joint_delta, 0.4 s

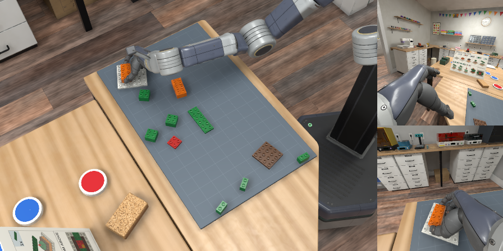R joints 41 47 -20 53 -33 -80 123, 523 -651 37, 45 -43 -79, -70 -71 -1, 39, tips 17 10 124, 16 82 125, 6 45 63, -10 43 56, -22 42 51. L joints -74 65 69 145 -24 -91 -8, 427 105 286, 51 -57 -64, -85 -42 -30, 96, tips 15 12 123, 21 -106 124, 4 -106 125, -13 -107 122, -28 -104 102. Torso joints 588. Base. Camera 1055 90 1125, -39 -35 -85, -63 78 -4

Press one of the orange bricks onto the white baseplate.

R497498500485497508514485t502531494i502468493m500500500r500499500l501500501 L498499499498498503502500 B500500500
